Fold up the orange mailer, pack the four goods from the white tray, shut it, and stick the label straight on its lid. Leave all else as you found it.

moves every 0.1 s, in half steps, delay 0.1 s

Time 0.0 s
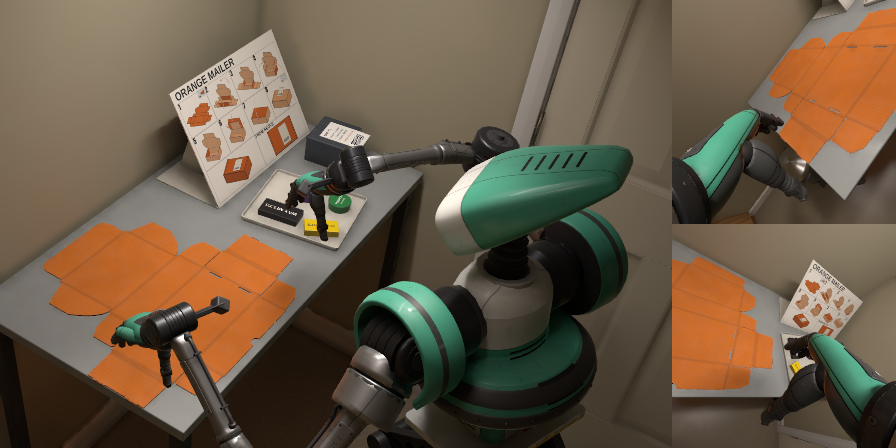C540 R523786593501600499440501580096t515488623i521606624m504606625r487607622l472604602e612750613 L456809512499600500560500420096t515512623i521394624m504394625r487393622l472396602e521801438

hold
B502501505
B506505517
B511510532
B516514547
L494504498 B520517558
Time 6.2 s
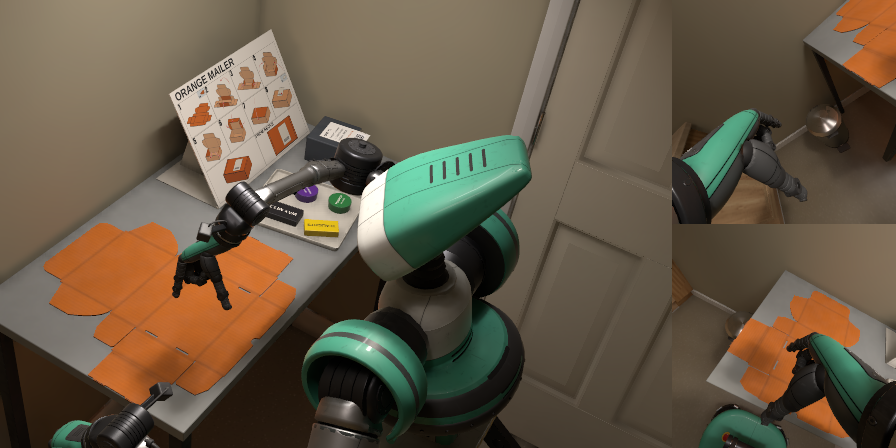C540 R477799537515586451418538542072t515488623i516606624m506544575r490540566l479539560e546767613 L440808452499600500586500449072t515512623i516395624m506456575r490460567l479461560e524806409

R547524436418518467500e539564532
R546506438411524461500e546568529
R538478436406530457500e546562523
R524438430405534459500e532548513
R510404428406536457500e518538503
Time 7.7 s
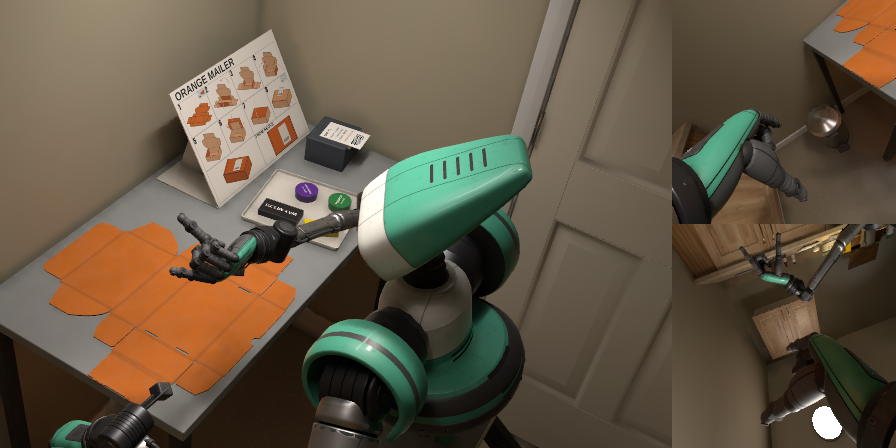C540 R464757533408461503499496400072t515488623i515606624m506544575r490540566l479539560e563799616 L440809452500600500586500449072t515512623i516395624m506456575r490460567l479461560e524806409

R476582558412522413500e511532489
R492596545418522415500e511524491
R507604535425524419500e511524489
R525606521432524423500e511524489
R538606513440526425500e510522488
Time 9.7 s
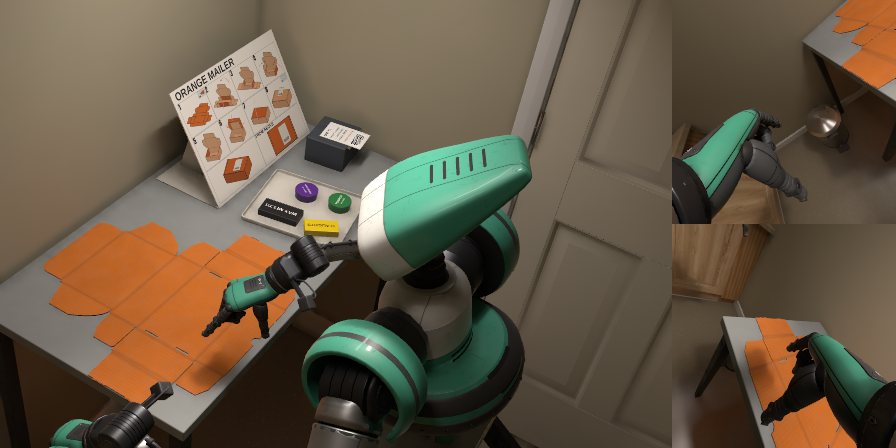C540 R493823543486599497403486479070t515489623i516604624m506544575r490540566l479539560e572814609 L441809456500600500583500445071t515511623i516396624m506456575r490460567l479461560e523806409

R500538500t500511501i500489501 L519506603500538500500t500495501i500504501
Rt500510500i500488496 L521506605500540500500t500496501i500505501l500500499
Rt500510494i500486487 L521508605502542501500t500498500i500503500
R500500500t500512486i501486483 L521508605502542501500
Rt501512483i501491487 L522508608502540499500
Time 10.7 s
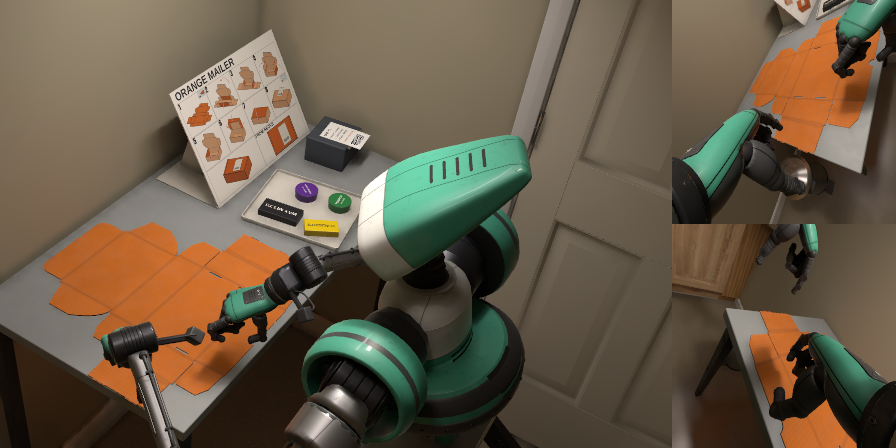C540 R493828543486599497403486479027t516518607i516575607m506544574r490540566l479539559e574815609 L451814511500600499525499403061t515505624i516402625m506456575r490460566l479461559e495794420

L521506605502540501500e451546601
L521506605501540502500
R502500501 L523506606502540501500
L521506603502540501500
L521506603502540501500
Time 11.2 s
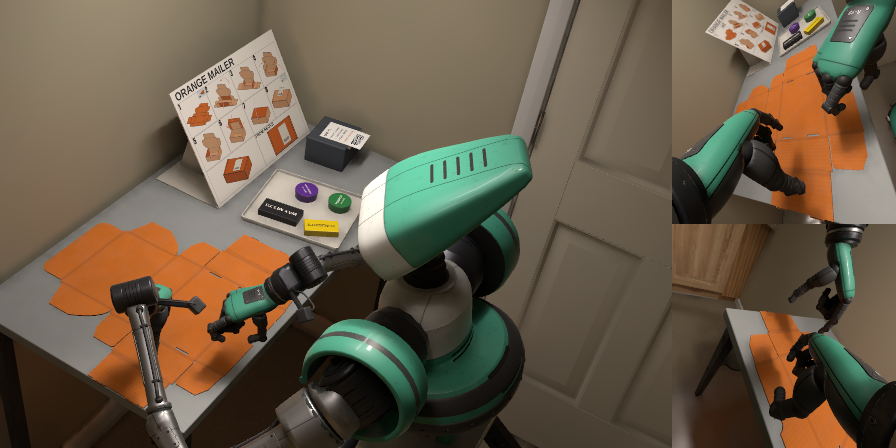C540 R493828543486599497403486479028t516517607i516576608m506544574r490540566l479539559e575815609 L457816540500600499487499401061t515505624i516402625m506456575r490460566l479461559e484802449

L521508603502540501500
L521508603502540501500
L522506601502538501500
L516504571502526501500
L507502529502512501500
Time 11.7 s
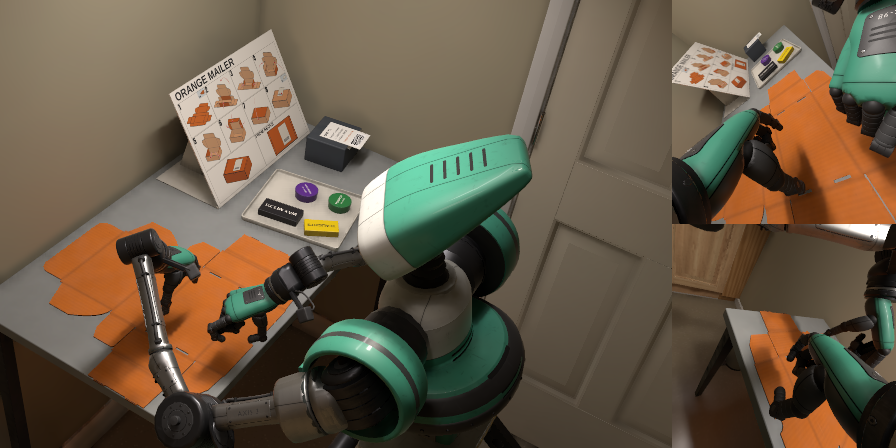C540 R493828543486599497403486479028t516517607i516576608m506544574r490540566l479539559e575815609 L462818566500600499454499411061t515505624i516402625m506456575r490460566l479461559e480799476

hold
L499498496
hold
hold
hold
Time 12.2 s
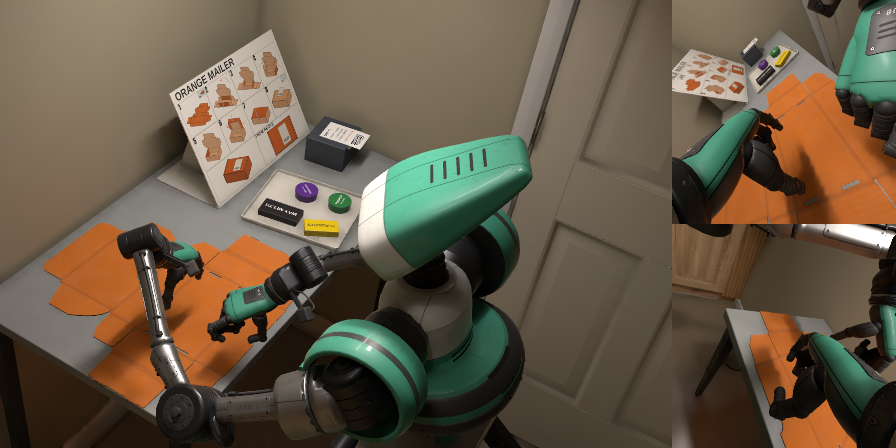C540 R493828543486599497403486479028t516517607i516576608m506544574r490540566l479539559e575815609 L462819566500600500453500412061t515505624i516402625m506456575r490460566l479461559e480800476

R500498500e507526475
Re516550450
Re519554439
R498498499e518548434
Re519544431
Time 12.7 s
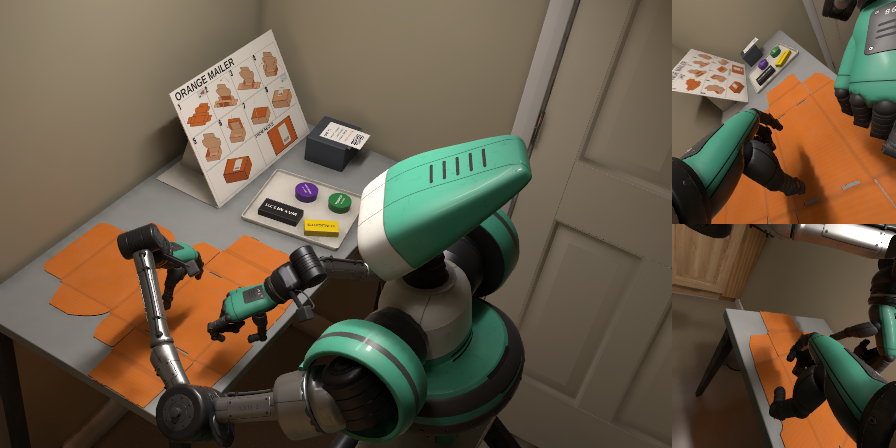C540 R493828543487599497403486479028t516517607i516576608m506544574r490540566l479539559e578826597 L462818566500600500453500412061t515505624i516402625m506456575r490460566l479461559e480800476

Re518538434
hold
hold
R501514504 L499524502500498500500
R500530506 L497548503
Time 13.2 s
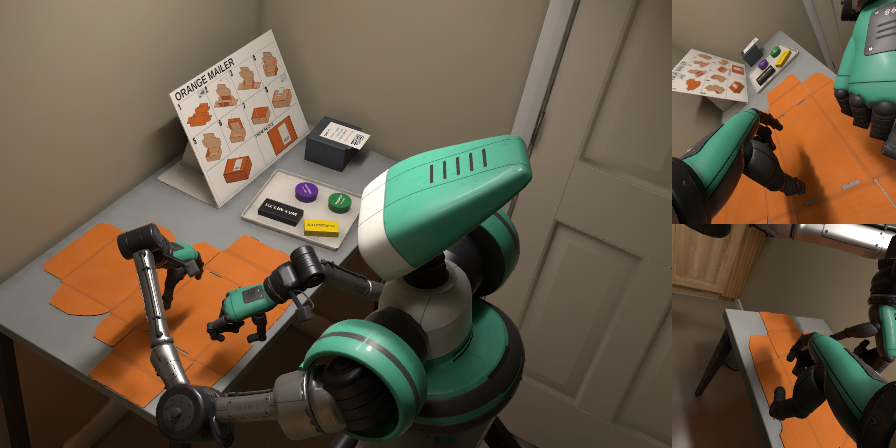C540 R493829543487599497403486479028t516517607i516576608m506544574r490540566l479539559e581830589 L462820566500600500453500412061t515505624i516402625m506456575r490460566l479461559e481800476

R500536506 L496558501
R500534506 L496556501500498500500
R500534506 L498550501
R500534506 L499540502
R501532504 L500532500
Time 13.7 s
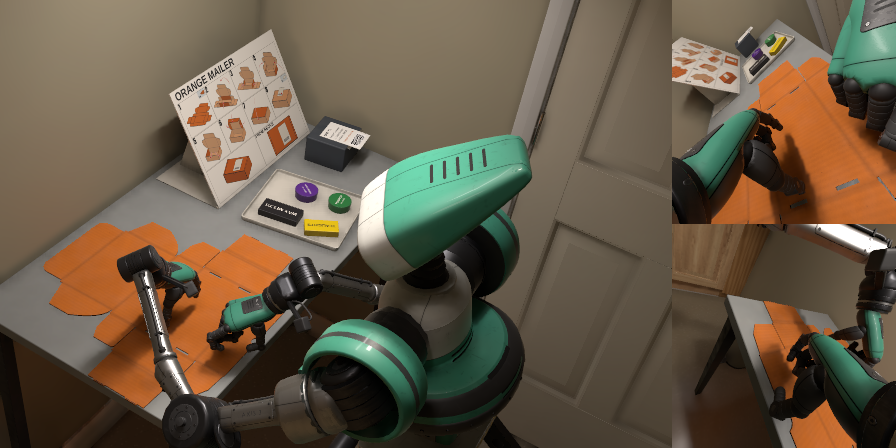C540 R493839545487599497403487479028t516517607i516576608m506544574r490540566l479539559e588831590 L461835567500600499454499411061t515505624i516402625m506456575r490460566l479461559e484805475

R499530502 L500526500
R498528499 L500522500
R500528500 L500520500
R500526500500502500500 L500516500
L498514499501500498500t500498501
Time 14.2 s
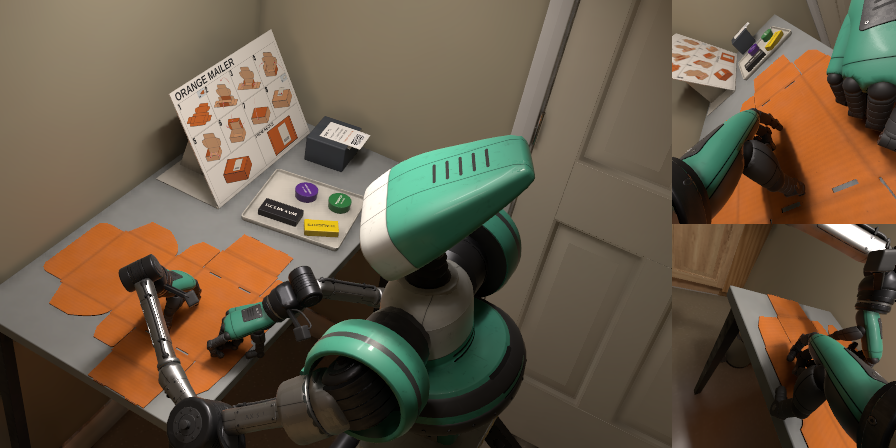C540 R493843545486599498403486479026t514519606i516576608m506544574r490540566l479539559e590832590 L462839567499600499454499411063t514507624i515402625m506456575r490460566l479461559e485806475

Rt502498501 L496514499
Lt501497501i499500501
R495522503t503497502
R492518506 L496520499t502496501
R487514509498498501500t504496502 L496524499
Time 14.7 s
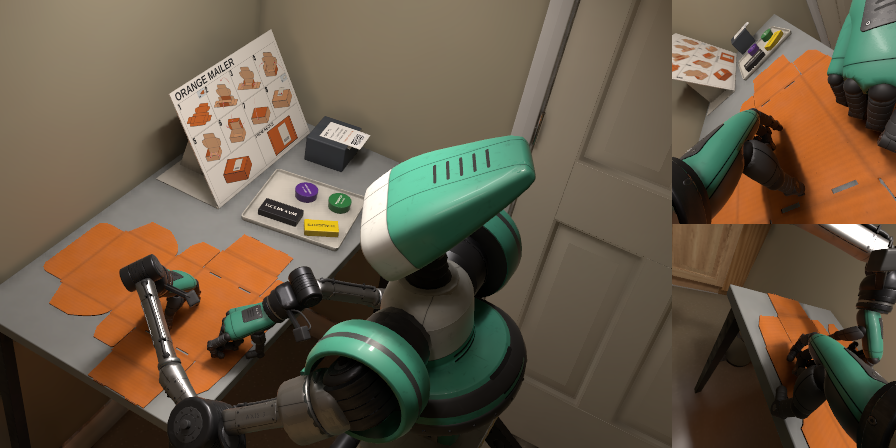C540 R493843545487599498403487480026t516519606i516576608m506544574r490540566l479539559e589832590 L462839567499600499454499411063t514507624i515402626m506456575r490460566l479461559e485807475

R484508512 L496530499t501494501i500502500m500500499
R484506512 L494534498t501490502i500506501m500500497r500499498l500499499
R487504509499500502500 Lt501485502i500512502r500500497l501500497
R490502508t498500500 L495536496i500511502m500500497r500500497l501500497
R492498506t497500500 Lt500486502i500510502m500500497r500500497l501500497
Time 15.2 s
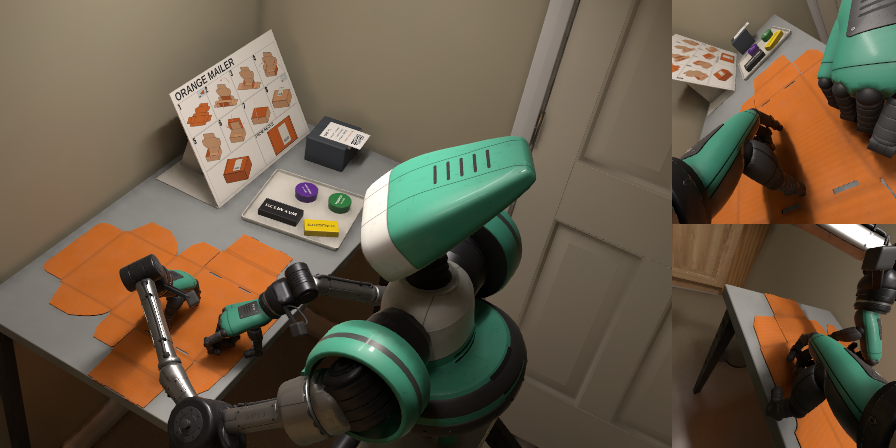C540 R491843547487599497403487479030t520515607i516576608m506544574r490540566l479539559e588831591 L461839567499600500454499411063t515507624i515402626m506456572r490460564l479461557e485807475

R492494506t496501500 Lt500487502m500500497r500500497l501500497
R492490506t495502499 Li500509501m500500497r500500497
R490486506t494503499 Lm500500497r500500497l500500498
R488484507
R485480510t494504498 Lm500500497r500499497l500499498
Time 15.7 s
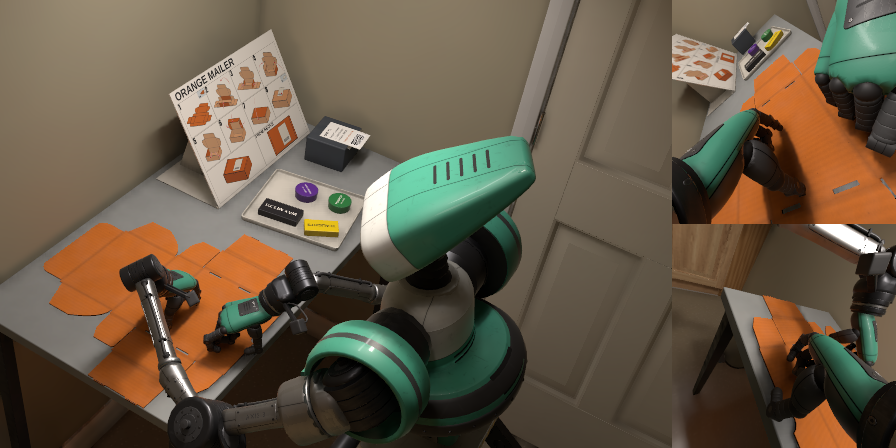C540 R491840547486599497403486479030t519514608i516576608m506544574r490540566l479539559e587831591 L461839567499600500454499411063t515507624i515402626m506456567r490460559l479461553e485807475

R482476512t493504498 Lt501489502i500507502m500500497
R479470515t492505497 Lt501491501i500506501l500499499
R478470513t499501499 Lt501492501i500504501m501500500r499498500l500499500
R478468511t503499500 Lt500490502i500506501l500499501
R483480508 Lt500491502m500500501
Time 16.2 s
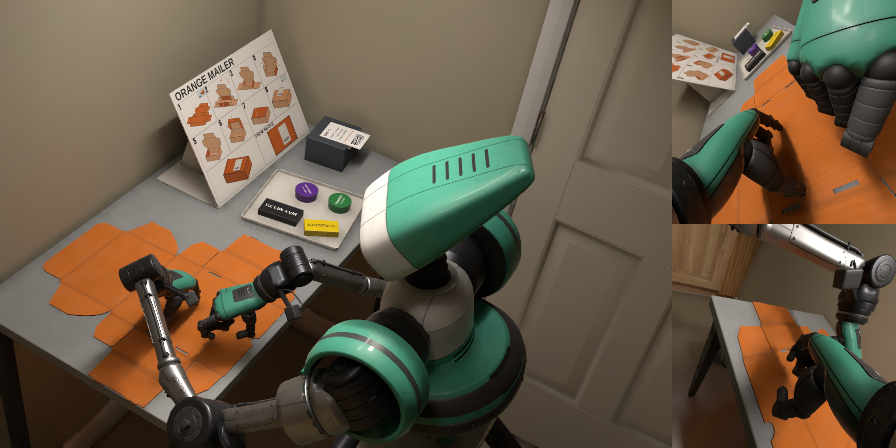C540 R487832549486599497403486479027t514518606i516576608m506544574r490540566l479539559e581829592 L461839567499600500454499411064t515507624i516402626m507456565r490458558l479459552e484807475

Lt500493502i500504501m500500502r500500501l500500501
Li500503500r500501502l500501502
Li500504500m500500502
Lt500490502i500506501r500500501
Lm499500500r500499499l501500499
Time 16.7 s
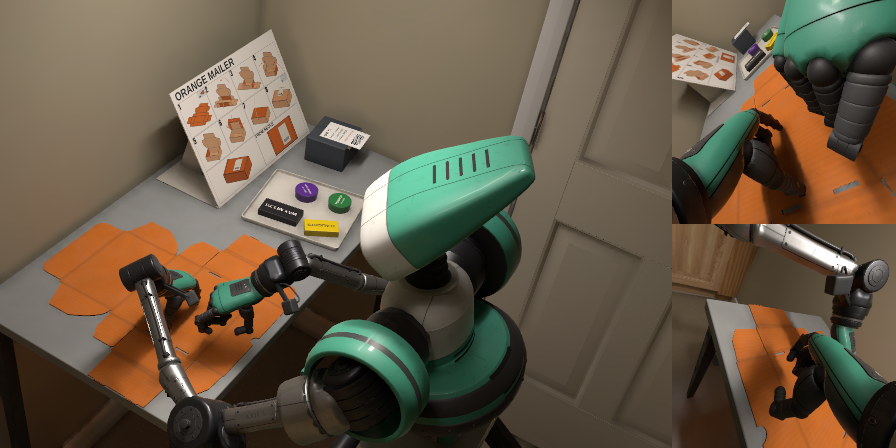C540 R486831550486599497403486479027t516518606i516576608m506544574r490540566l479539559e580829592 L461839567499600500454499411063t515507624i516402626m506456567r490458559l478460554e485807475

Lt500492501i500504501
R493504502 Lr500500501l501500500
R491504504 Lt500491501i500505501m501500500r500500501
Lt500493502i500504501
Li499503501m500500501
Lt500494501m500500502r500501501l500500501
R502506499 Lt500493501i500503501
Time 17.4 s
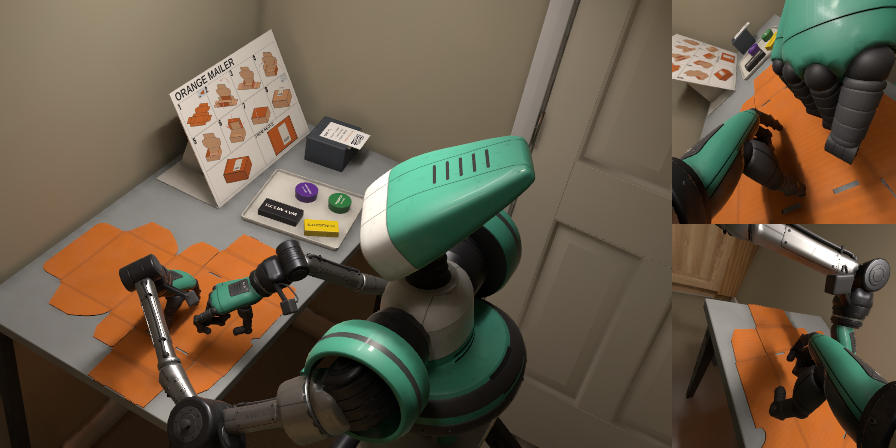C540 R486831550486599497403486479027t516518606i516576608m506544574r490540566l479539559e579829592 L461839567499600500454499411063t515507624i515402626m506456567r490458560l479460554e485807475

R522514487 Lt500489502i500508501
R537522479 Lt500486502i500511501m500500498r500499498l500499498
R534528482 Lt500487502i500510501m500500497
R524532488 Lt500488502i500509501r500499497
R510534494 Lt500490502i500507501m500500497r500499497l500499498
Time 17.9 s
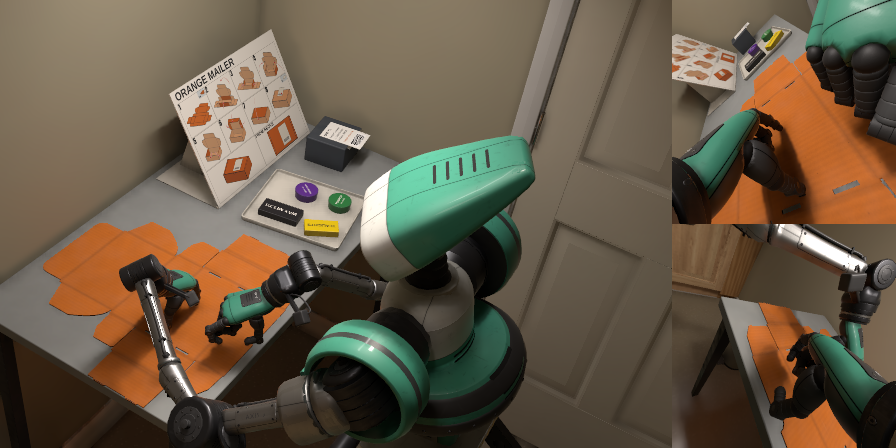C540 R493836546486599497403486479027t516518606i516576608m506544574r490540566l479539559e588831591 L461839567499600500454499411064t515508624i515402626m507456566r490458559l478459553e485807475

R500534500 Lt500491502i500505501r500499498
R496536501 Lt500493501i500504501m499500500r500500501l501500500
R496532501 Lt500494501i500503501m500500502l501501502
R495518503 Li500502501m500500504r500501503l501501503
Lt500495501r500501503l500501503
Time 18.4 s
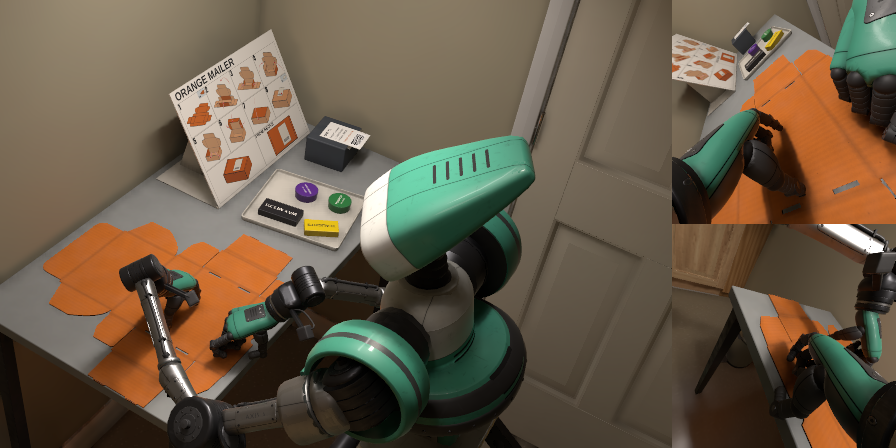C540 R495843545486599497403485479027t516518606i516576608m506544574r490540566l479539559e591832591 L461839567499600500454499411064t515507624i515402626m506456566r490458559l479459553e485807475

Lm500500503r500501503
Rt501499501 Lt501493501i500504500
R493512504t501498501 Lt501490502i500507501m500501500r500500499l501500500
R488512507 Li500506501m500500498r500499498l501500498
R483510510 Lt501492502i500505501
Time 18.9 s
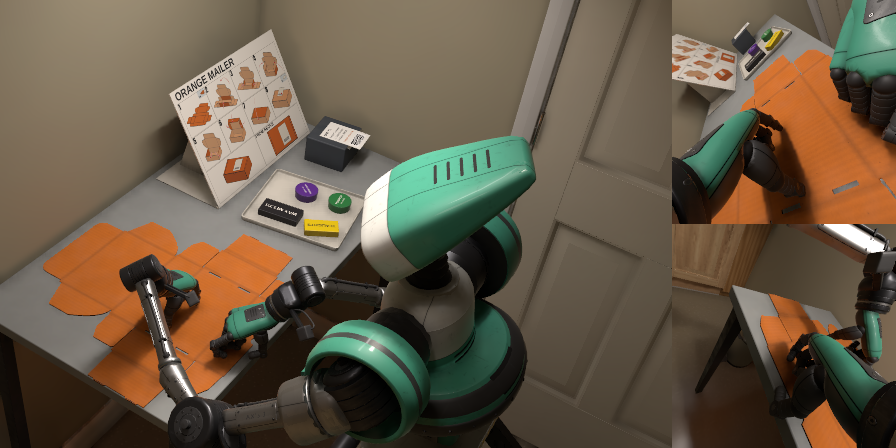C540 R494843545486599497403486479027t516518606i516576608m506544574r490540566l479539559e591831591 L461839567499600500454499411063t514508624i515402626m506456569r490459561l479460555e485807475

R480510511 Lt500493502i500503501l500500499
R478510513500498500500 Lt501494501
R480508513t498500500 Lt500493501m500500501r500501501l500500501
R482506512 Lt501490502i501507501
R485506510t496501500 Lt501488502i501509501m500500498r499500498l500499499
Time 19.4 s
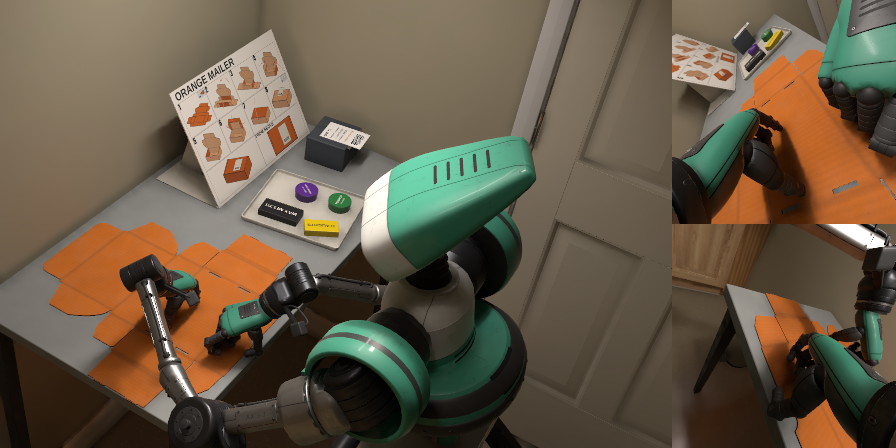C540 R491843547487599497403487478030t520515607i516576608m506544574r490540566l479539559e588831591 L461839567499600500454499411063t514507624i515402626m506456568r490459560l479460554e485807475

R485504508t495503499 Li501508501l500499498
R487500509t494504499 Lt501490502i500507501m500500497
R487496509t493505499 Lt501491501i500506501r500499498
R485492508t492505498 Lt501492501i500504501r500499500
R485488508t491506497 Lt501493501i501503501m500500502r500500501l501500501
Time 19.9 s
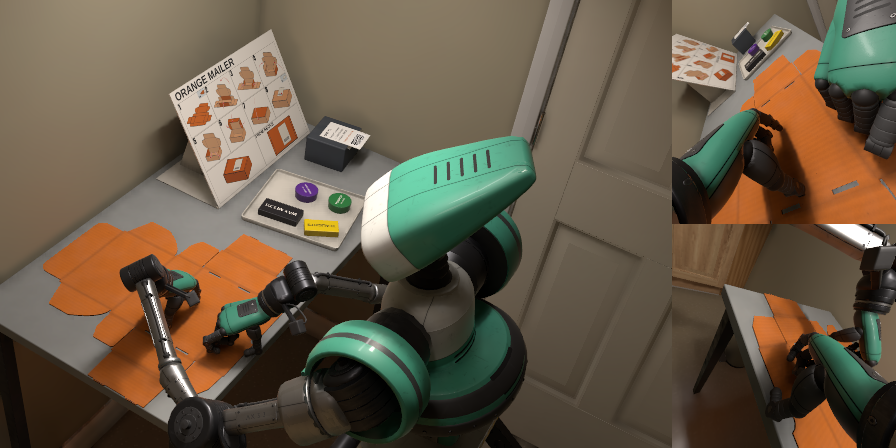C540 R491842547487599497403487478031t520514608i516576608m506544574r490540566l479539559e587831591 L461839567499600500454499411063t513507624i514402625m506456565r490458558l478459553e485807475

R485482510 Lt502494502m500500503r500501502l501501502
R482480512t491507496 Lt502495502i501502501m500500504r500501503l501501503
R478476513 Lt503496501m500500503r500501503
R475474514t494505497 Lt503495501m500500503l500500502
R480470511t503498501 Lt503490502i502507501m500500501
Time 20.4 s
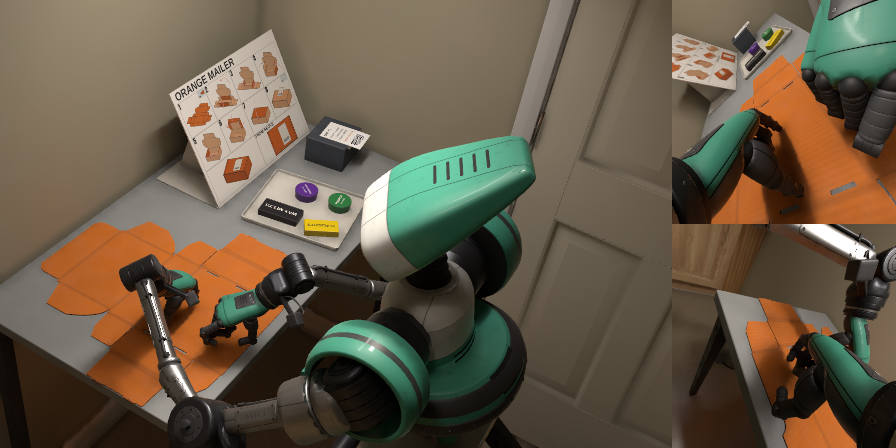C540 R488837549486599497403486478024t511521605i516576608m506544574r490540566l479539559e583829592 L461839567499600500454499411063t513508624i513403626m506456569r490459562l479460556e484807475

R482472512t505496502 Lt503486502i502510501m500500497r500499498l500500498
R485484508 Lt503487502i502509501m500500497
Lt503489502i502507501m500500497r500500497l501499498
Lt502491502i501505501m500500497r500499497l500499498
Lt502493502i501504501m500500499r500499499
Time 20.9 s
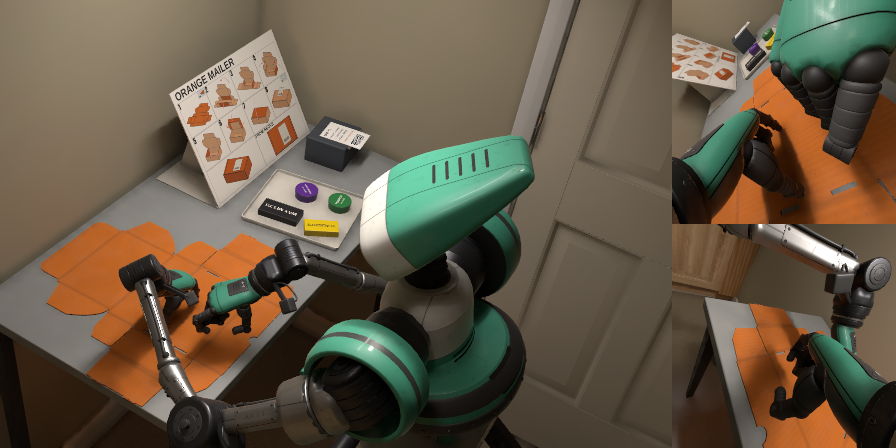C540 R485832550486599497403486478028t516517607i516576608m506544574r490540566l479539559e579828592 L461839567499600500454499411064t513508623i514402625m506456567r490459559l479459554e484807475

R503504497 Lt502494501i501503501m500500501r500500501l500500501
R522512487 Lt503495501i502502501m500500503r500501503l501501502
R536522481 Lm500500504r500501503l501501503
R534528482 Li502501500r500501503
R522530487 Lt503496501m500500503l500501502
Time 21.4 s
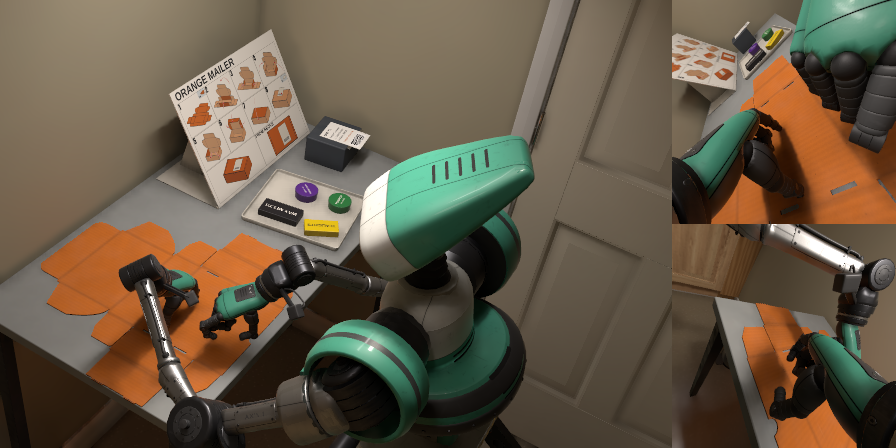C540 R491834547486599497403486478028t516517607i516576608m506544574r490540566l479539559e585830592 L461839567499600500454499411064t512508623i513402625m506456569r490459561l479460555e485807475

R508534494 Lr500500502
R498534499 Lm500500502l500500502
R496534501
R496530501 Lm500500501r500500501
R498518501 Lm500500501
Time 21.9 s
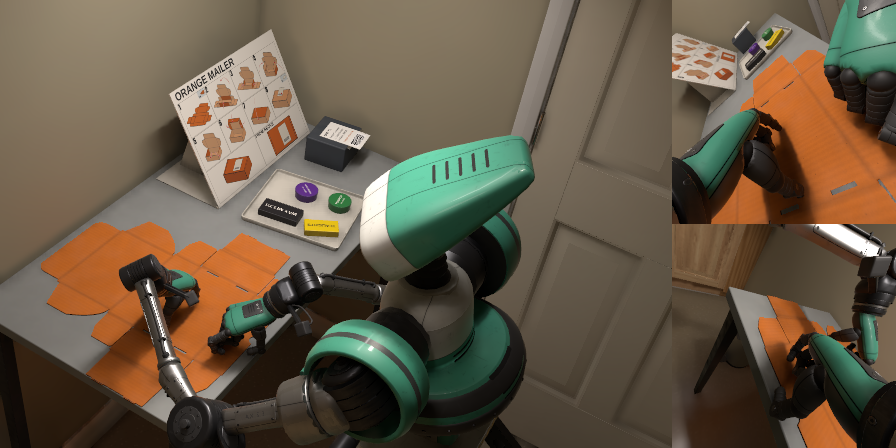C540 R493843546486599497404486478028t516517607i516576608m506544574r490540566l479539559e590831591 L461839567499600500454499411064t512508623i514402625m506456572r490459564l479460558e485807475

Rt501500500
Li502501501
hold
R495512503
R488510505
R483508510t501498501
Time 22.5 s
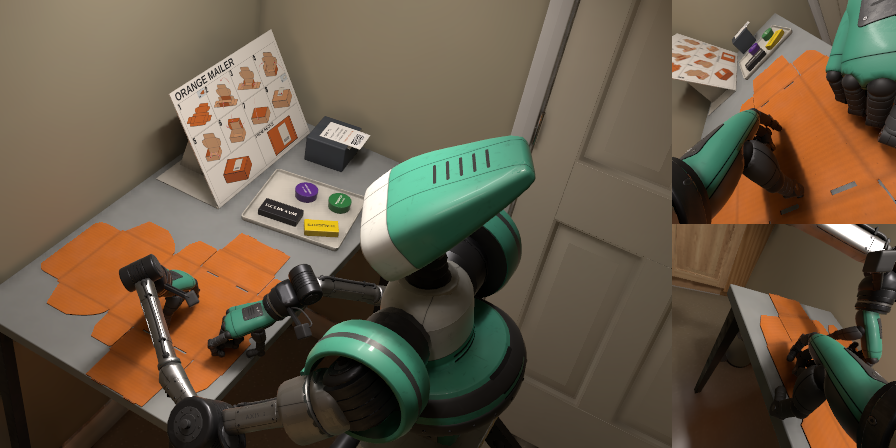C540 R493843546487599497403486478027t516518606i516576608m506544574r490540566l479539559e590831591 L461839567498600500454499411064t512508623i513402625m506456573r490459564l479460558e485807475

R480508511 Lr500500501
R480508511
R480508513500498500500
R482506512
R485506510499500502500t496502499
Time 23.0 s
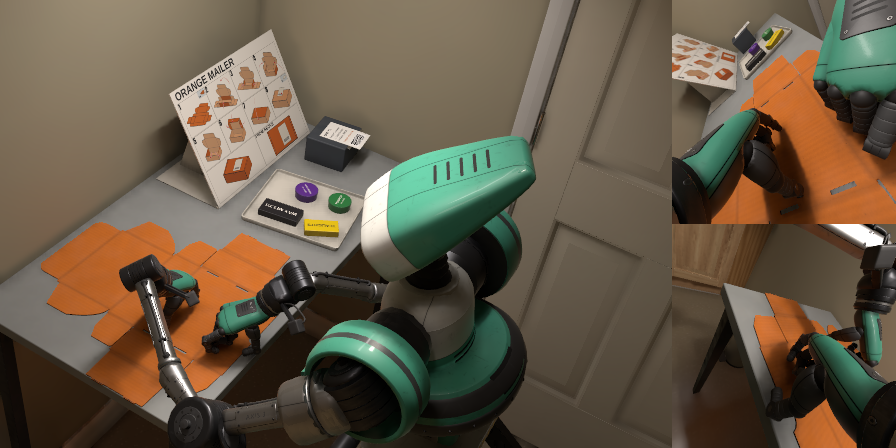C540 R490843548487599497404487477031t521514607i516576608m506544574r490540566l479539559e587830592 L461839567498600500455499411064t512508623i513402625m506456573r490459565l479460558e485807475

R485502508t495503499
R487500509t494504499
R487496509t493505498
R485492510t492506498
R483486510t491507497
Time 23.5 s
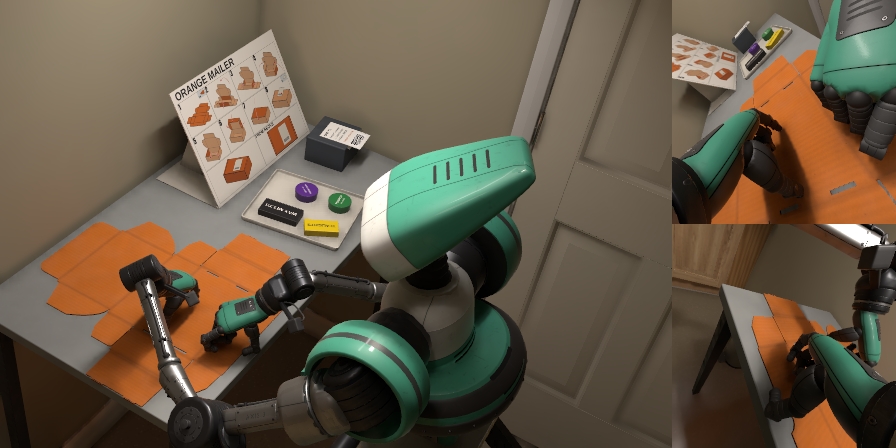C540 R490842548487599497404487477032t522513608i516576608m506544574r490540566l479539559e587830592 L461839567498600500455499411064t512508623i513402625m506456573r490459565l479460558e485807475

R482482512t490508496
R480480513t489509495
R480478513t489508495
R483478508t498501499
R483472510t504496502
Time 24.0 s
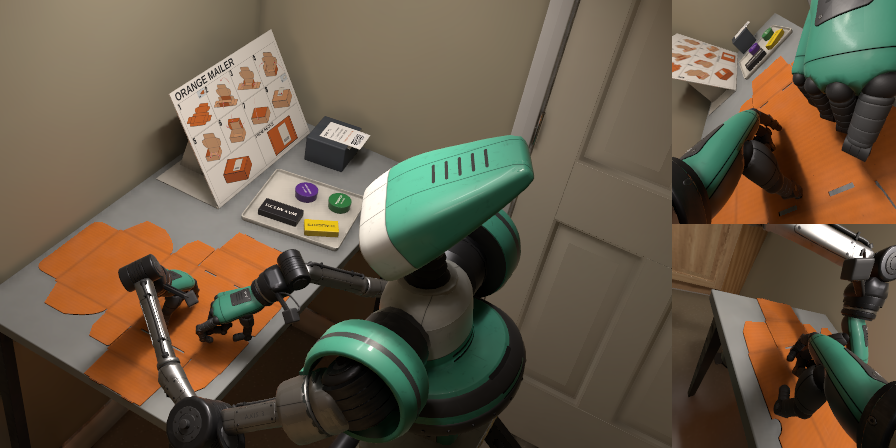C540 R486836550486599497404486477023t511522604i516576608m506544574r490540566l479539559e582829593 L461839567498600500454499411065t510508623i513401625m506456573r490459565l479460558e484807475

R481472509
R486484506t504497501
L504534495
hold
hold
hold
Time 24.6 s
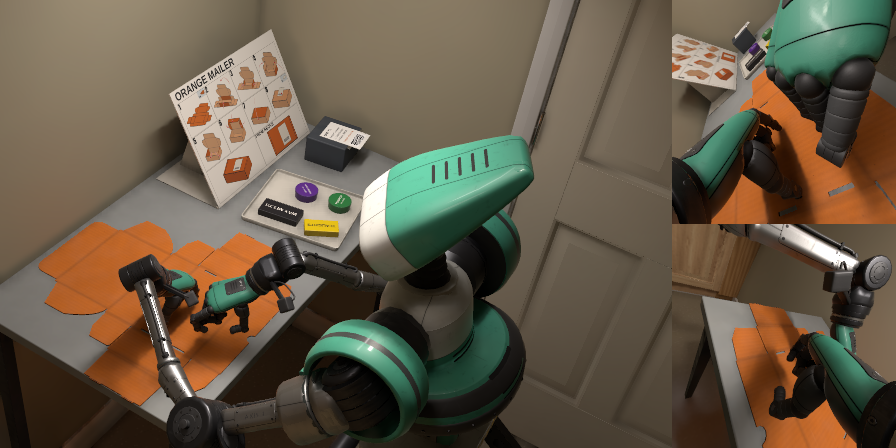C540 R484832551486599497404486477027t516518606i516576608m506544574r490540566l479539559e579828593 L461839567498600500454499411065t509508623i513401625m506456573r490459565l479460558e485807475

hold
R499502502
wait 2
R520510489
R539518478
R537524479
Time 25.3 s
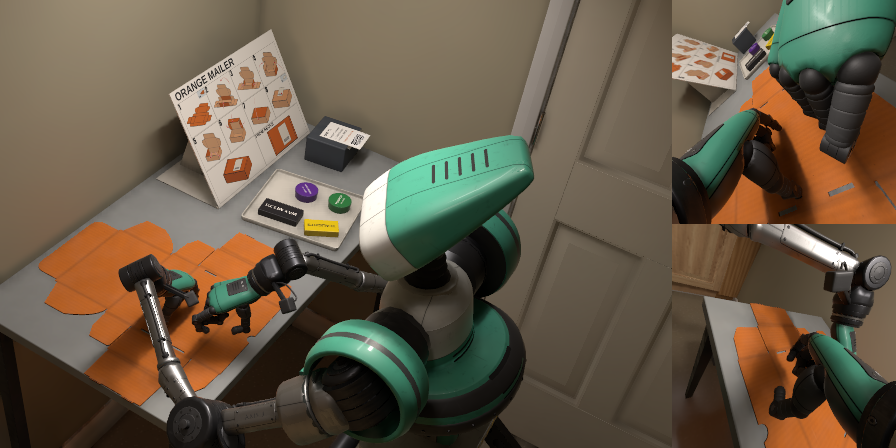C540 R487833549486599497404486477027t516518606i516576608m506544574r490540566l479539559e583829593 L461839567498600500454499411065t510508623i513401625m506456573r490459565l479460558e485807475

R525528486
R512532493
R502532499
R496532501
R496532501
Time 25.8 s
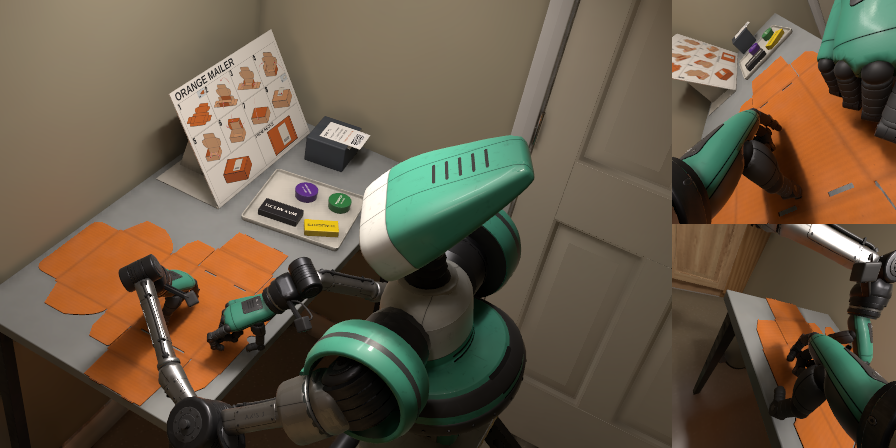C540 R493841547486599497404486477027t516518606i516576608m506544574r490540566l479539559e589831592 L461839567498600500454499411065t509508623i513401625m506456573r490459565l479460558e485807475

R498520501
hold
R498510501
Rt500498501
R495510503
R488508505 L506534493
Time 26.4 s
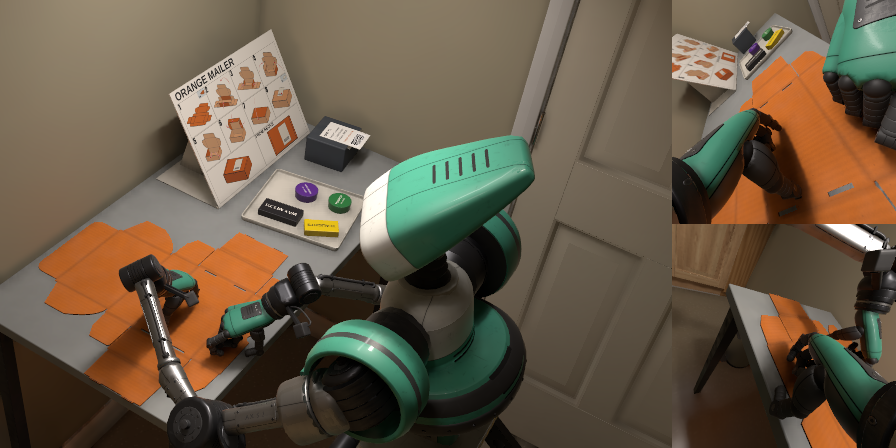C540 R493843546486599497404486477027t516518606i516576608m506544574r490540566l479539559e590831592 L461839567498600500454499411065t509508623i513401625m506456573r490459565l479460558e485807475

R480508511 L508536492
R475508514 L507536491
R478506513
R485506508t498500500
hold
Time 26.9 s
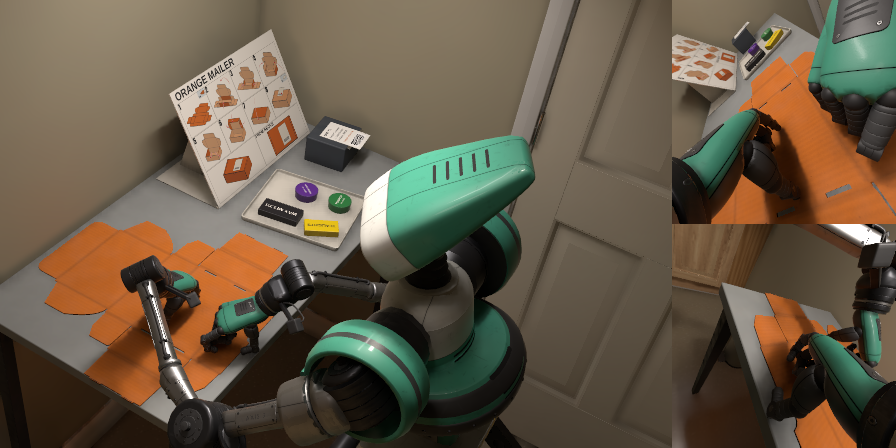C540 R489843548487599497404487477030t519515607i516576608m506544574r490540566l479539559e587830592 L461839567498600500454499411065t506508622i512400625m506456573r490459565l479460558e485807474

Rt495502499
R490508506
Rt494503499
R488508507t494504499
R485508508t494504499
R485506510t493505499
R485504510t492505498
R485500508t492506498
R485496510t491507498
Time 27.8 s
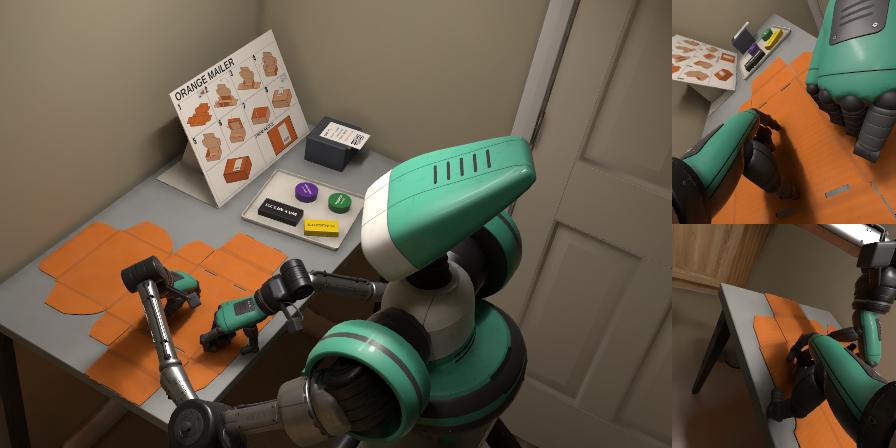C540 R489842548487599497403487477030t519515608i516576608m506544574r490540566l479539559e587830592 L462839567498600500454499411065t506508622i512400624m506456573r490459565l479460558e485807474

Rt491507497
Rt490508496
Rt490509495
Rt489509495
Rt489509494
R485496510
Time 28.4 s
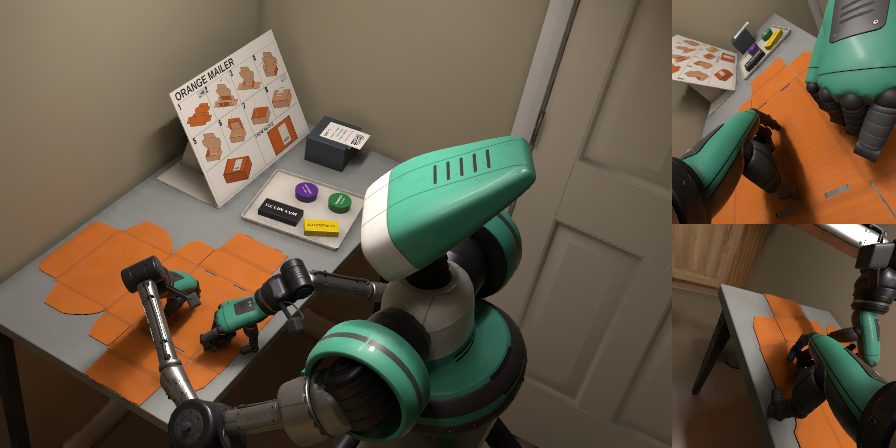C540 R489842548487599497404486478028t516517607i516576608m506544574r490540566l479539559e587830592 L462839567498600500454499411066t506509622i513399624m506456573r490459565l479460558e485807474

R485492508
R483490510
R483492510t493506495
R485494510
hold
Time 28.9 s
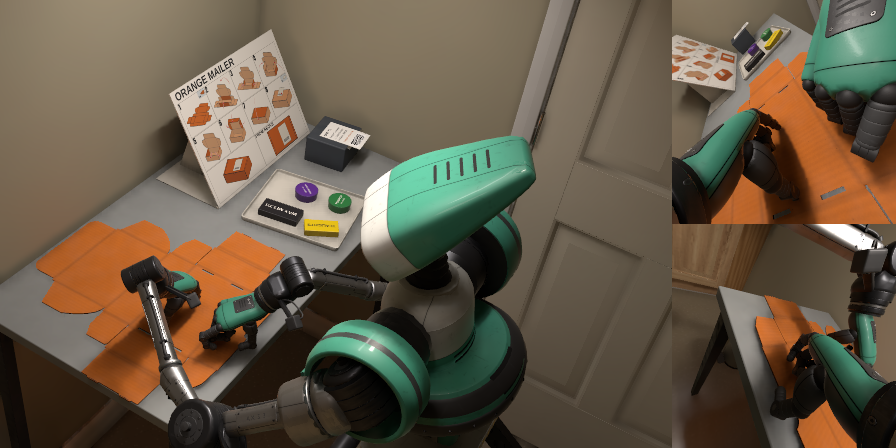C540 R489840548487599497403486478027t515518607i516576608m506544574r490540566l479539559e586830592 L462839567498600500454499411066t506509622i513399624m506456573r490459565l479460558e485807474

hold
Rt494505495
hold
R483496510t494504495
R480490511
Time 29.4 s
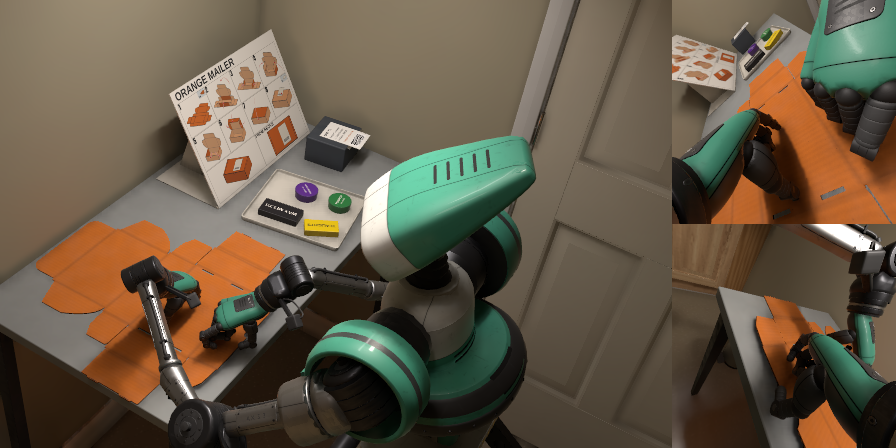C540 R489840548487599497403486478026t515519606i516576608m506544574r490540566l479539559e585830592 L462839567498600500454499411066t505509622i512399624m506456573r490459565l479460558e485807474

R478484511
R478482513500498500500t494503496
R475480514
R473478515
R468474518
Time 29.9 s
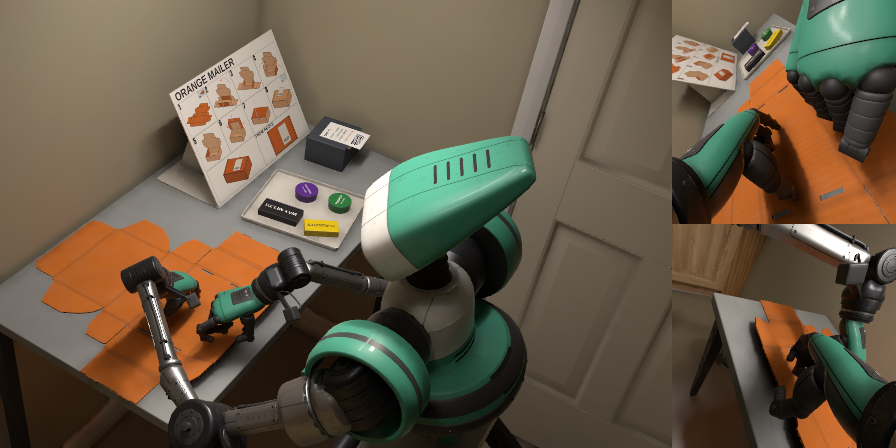C540 R487835549487599496404486477026t516519606i516576608m506544574r490540566l479539559e581829593 L461839567498600501454499411066t504509622i512399624m506456573r490459565l479460558e485807474

R466474520t494503497
R471488515t494502497
hold
hold
R488510507t496500498
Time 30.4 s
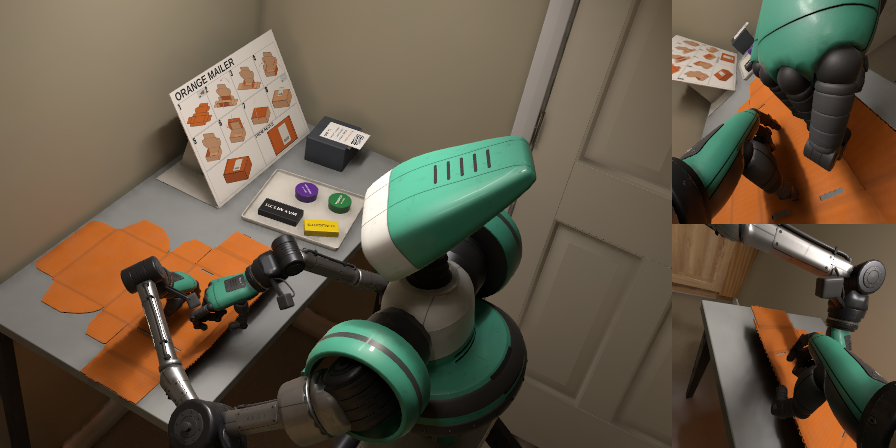C540 R484830551487599497404486477025t514520605i516576608m506544574r490540566l479539559e577827593 L461839567498600501454499411066t504509622i512399624m506456573r490459565l479460558e485807474

hold
Rt497499499e504514476
Re506526450
R488510507t497499499e507526438
Rt497499499e507522436
R497502503 L499534498
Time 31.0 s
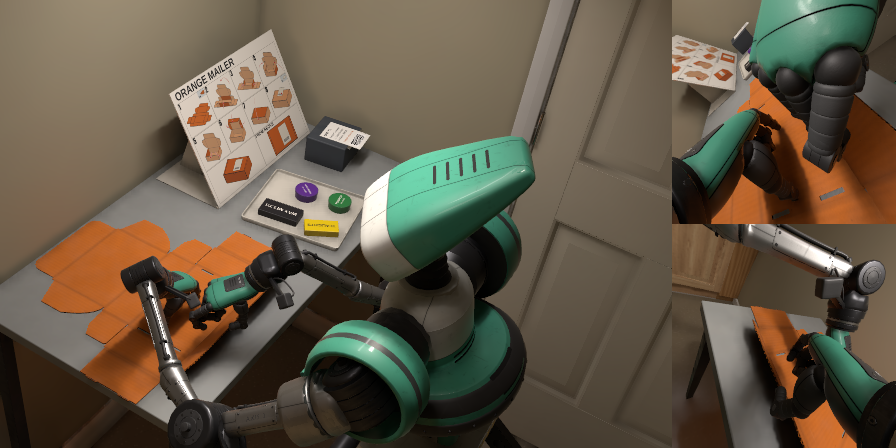C540 R483830551487599496404486477027t515518606i516576608m506544574r490540566l479539559e578832581 L461839567498600500454499411066t504509622i512399624m506456573r490459565l479460558e485807474

R509492496 L490534499
R529496514500500500500t501499500 L483534502
R549516547t503499501 L481536501
R559530566t504499501 L479536500
R557534570 L477536502
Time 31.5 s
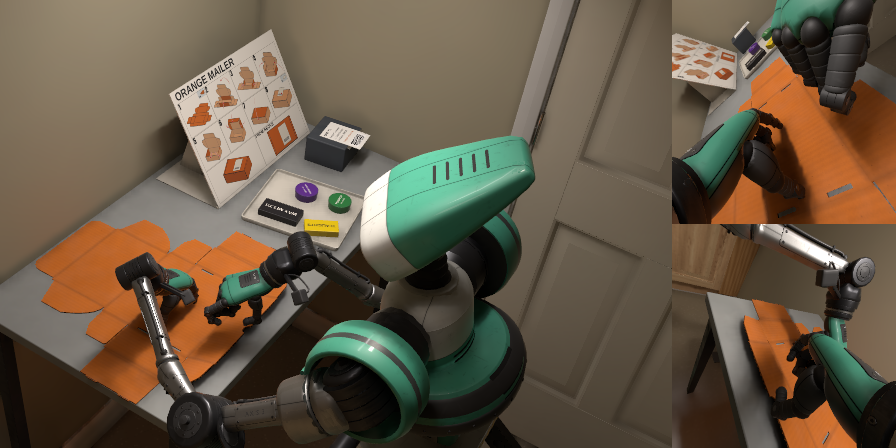C540 R494832559486599497404486477027t515518607i516576608m506544574r490540566l479539559e590834584 L459839568499600499453499412067t516509623i518398625m506456573r490459565l479460558e484805478

R546548552 L480536499
R531564529
R503552519 L489536495
R471524521 L489536495
R461494520499502502500
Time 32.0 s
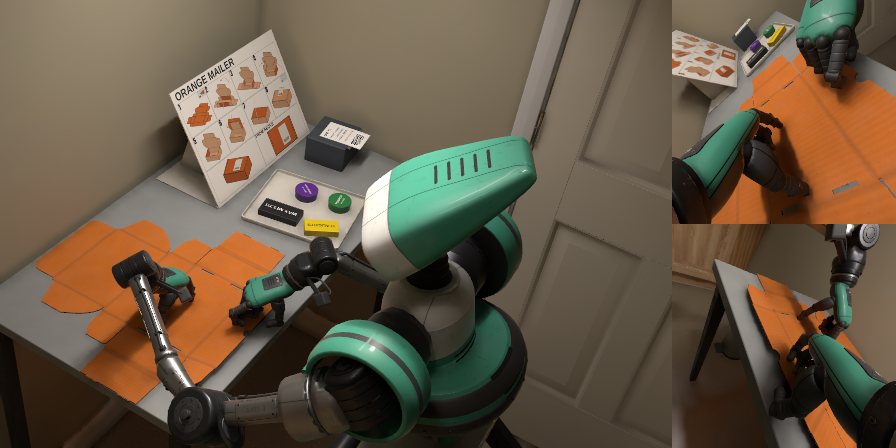C540 R500842568486599497404486477027t516518607i516576607m506544574r490540566l479539559e603833587 L457839569499600499454498411067t520509623i517398625m506456573r490459565l479460558e484805479

R471472515498502508500
R473460515496506513500
R467458520495512517500
R457460528496518522500t499500499
R447464535497522524500t498501499
